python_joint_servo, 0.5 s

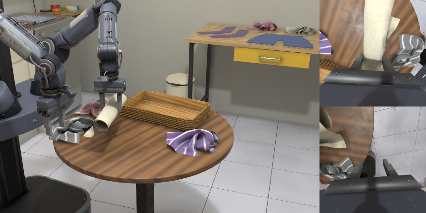R joints -9 22 -4 115 -26 47 20, 399 -201 132, 0 0 -100, 5 -100 0, 62. L joints -2 50 35 90 -48 67 -16, 478 28 132, 1 0 -100, -95 -30 -1, 53. Torso joints 438. Camera 1275 -1134 731, -42 82 -39, 89 45 0
right.servo_j([-0.148, 0.392, -0.071, 2.016, -0.448, 0.812, 0.353])
right.gripper.move(0.062)
left.servo_j([-0.036, 0.866, 0.606, 1.579, -0.846, 1.164, -0.272])
left.gripper.move(0.053)
torso.move(0.438)

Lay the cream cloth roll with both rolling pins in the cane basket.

left.servo_j([-0.034, 0.862, 0.607, 1.575, -0.842, 1.171, -0.276])
left.gripper.move(0.047)
